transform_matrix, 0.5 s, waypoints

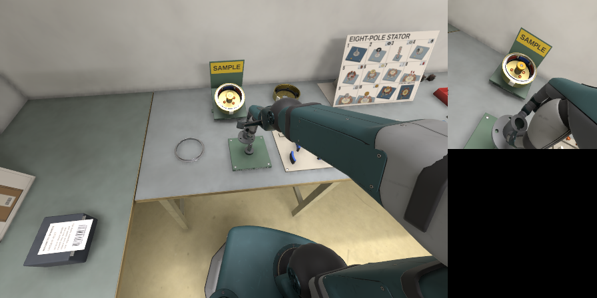R 425 209 937, 0 21 -98, 98 21 5, 12, tips 15 28 124, 15 64 125, 7 45 63. Base. Head 14 55. Camera 10 190 1409, 56 14 -82, 24 -97 0
matrix: -0.215 0.977 0.001 0.425 0.955 0.210 0.207 0.209 0.202 0.045 -0.978 0.937; gripper: 0.012; thumb: 0.015 0.028 0.124; index: 0.015 0.064 0.125; middle: 0.007 0.045 0.063
base: 0.000 0.000 0.000
head: 0.244 0.959

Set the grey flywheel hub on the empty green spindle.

matrix: -0.182 0.983 0.010 0.427 0.964 0.176 0.199 0.192 0.194 0.046 -0.980 0.929; gripper: 0.000; thumb: 0.017 0.045 0.119; index: 0.018 0.048 0.120
